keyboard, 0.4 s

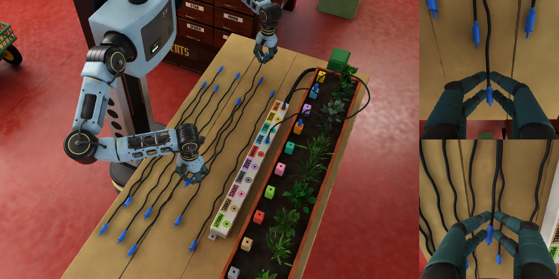R -64 1145 685, 1 100 1, 89 0 -46, 3, tips 18 -3 130, 19 15 131, -19 14 130, -19 -11 130. L 231 1144 1274, 0 100 -1, -89 0 45, 2, tips 19 7 132, 19 -11 132, -19 -11 131, -19 13 131. Base. Camera 1202, 0 81 59, 100 0 0

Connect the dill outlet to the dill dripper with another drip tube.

R> d10 r21 s9 i3 e3 l2 x3 L> d7 r21 s12 k6 q5 j4 x2
